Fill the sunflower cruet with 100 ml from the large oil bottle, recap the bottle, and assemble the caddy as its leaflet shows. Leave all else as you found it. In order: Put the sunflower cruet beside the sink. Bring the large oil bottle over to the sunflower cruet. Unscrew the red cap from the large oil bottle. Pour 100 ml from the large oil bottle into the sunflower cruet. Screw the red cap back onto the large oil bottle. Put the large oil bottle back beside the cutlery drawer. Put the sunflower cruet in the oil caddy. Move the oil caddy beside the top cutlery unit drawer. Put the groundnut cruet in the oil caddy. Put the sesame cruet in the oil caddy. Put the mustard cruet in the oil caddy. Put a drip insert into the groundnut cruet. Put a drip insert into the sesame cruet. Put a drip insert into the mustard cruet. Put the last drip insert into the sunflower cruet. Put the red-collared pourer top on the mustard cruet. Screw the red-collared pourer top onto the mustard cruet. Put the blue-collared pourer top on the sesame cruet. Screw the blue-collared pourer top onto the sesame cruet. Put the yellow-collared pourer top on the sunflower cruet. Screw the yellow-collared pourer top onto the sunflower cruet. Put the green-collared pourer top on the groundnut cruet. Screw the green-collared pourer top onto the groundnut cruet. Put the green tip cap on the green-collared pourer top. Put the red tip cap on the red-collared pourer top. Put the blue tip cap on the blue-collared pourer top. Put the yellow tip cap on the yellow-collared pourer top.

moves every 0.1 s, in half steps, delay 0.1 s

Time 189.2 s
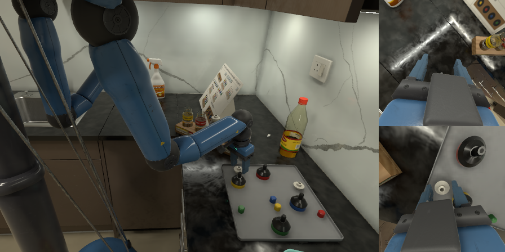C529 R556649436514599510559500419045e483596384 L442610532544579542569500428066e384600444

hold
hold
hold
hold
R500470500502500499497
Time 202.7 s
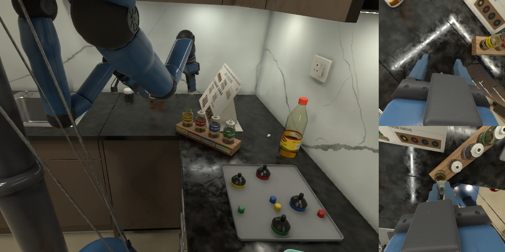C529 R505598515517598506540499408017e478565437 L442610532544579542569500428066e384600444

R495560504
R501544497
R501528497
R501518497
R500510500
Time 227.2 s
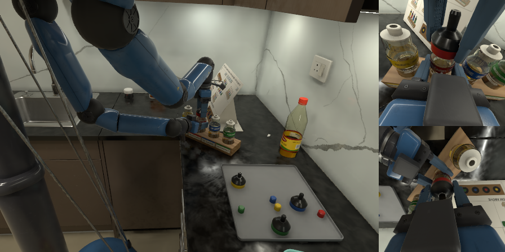C529 R518622503500600500480500598053e487570430 L520635505558528576580500439052e410597448

R497500499502604499500
R500500500500612500500
R500500500500614500500
R500500500500614500500
R499500498500614500500
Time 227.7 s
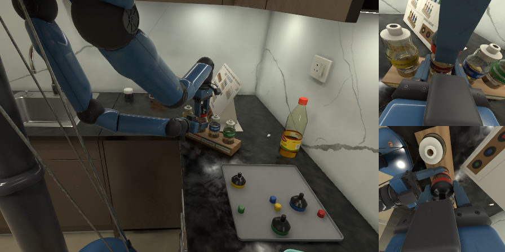C529 R518622503500600500579500562053e487570430 L520635505558527576579500439052e410597448

R499500498500614500500
R497500499500614500500
R497500499500614500500
R497500499502614499500
R497500499502614499500
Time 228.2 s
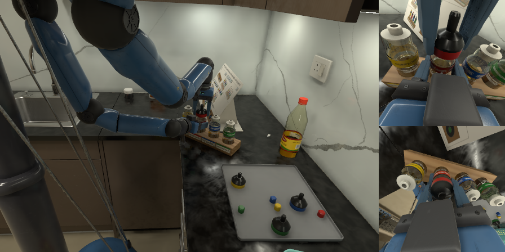C529 R518622503501600500591499458053e487570430 L520635505558527577580500439052e409597448

R497500499503614501500
R497500499503614501500
R498500501500614500500
R498500501500614500500
R498500501502614499500
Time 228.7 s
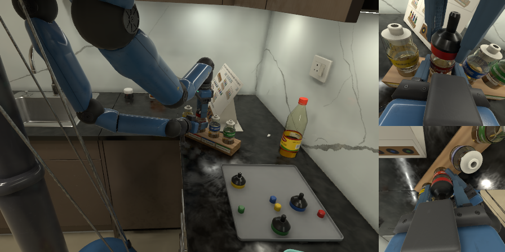C529 R518623503500600499514499401053e487569430 L520635505558527577580500440052e409597448

R497500499502614499500
R498500501502614499500
R498500501502614499500
R498500501502588499500
R500500500500546500500
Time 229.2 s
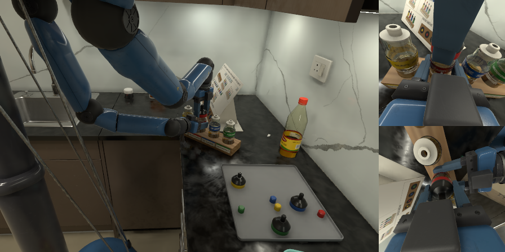C529 R518623503500600500422500437053e487570430 L520635505561527575578500437052e409597448

R499500498500522500500
hold
hold
R499500498498510501510 L498500501497490499512
hold
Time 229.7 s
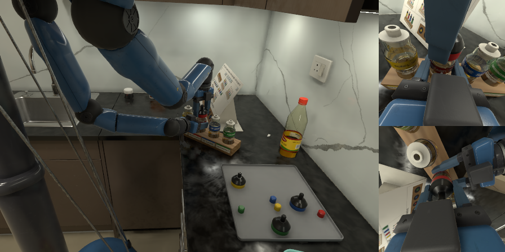C529 R518623503501600501417501445053e486570430 L520635505562527574577501436052e408597448

hold
R501500497
L498500501
L498500501500496500500
R498484501 L491496490
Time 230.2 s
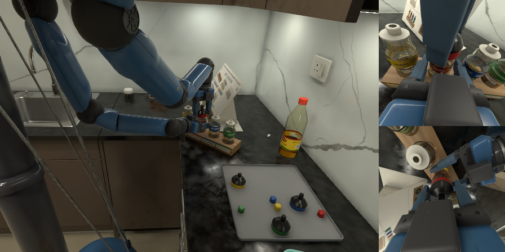C529 R518623503500600500415500448063e487570430 L520635505559528576579499439064e409597448

R498456501 L476488472
R507438489504498499500 L471482450500502500500
R525438467508490498500 L478478432499504503500
R542460442509482495500 L492476423497506503500
R558490426510478492500 L509478424495508504500
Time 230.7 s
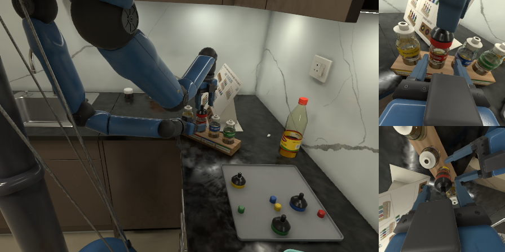C529 R523609497503600505419505442063e488574425 L515630490561529574577499437064e401599445

R566510420510474491500 L518482433496508506500
R566514420509472489500 L518486446495506504500
R564514420506470487500 L514488458496504501500
R564514418504468486500 L510490467498504501500
R562514419501468485505 L506494479
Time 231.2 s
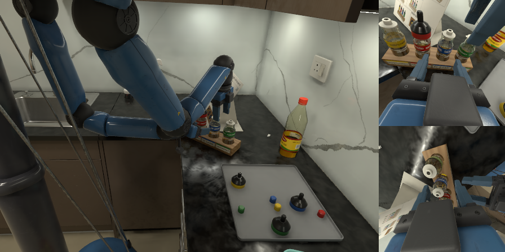C529 R542613474511598515439518423063e490586407 L519626476564534569574499433064e402599443

R560514419498468486500 L503496491
R561512421496468487508
R563514421494468487500 L500500500
R560514419492466488504
R558512420490466489500
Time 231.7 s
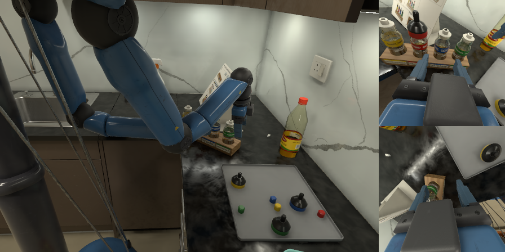C529 R557616454517597516465521409075e491590396 L519626475564534569574499432064e403599443

R558512420489466491503
R558514420487466494500
R560514419486468496504
R559512418485468499500
R558512418484468503500
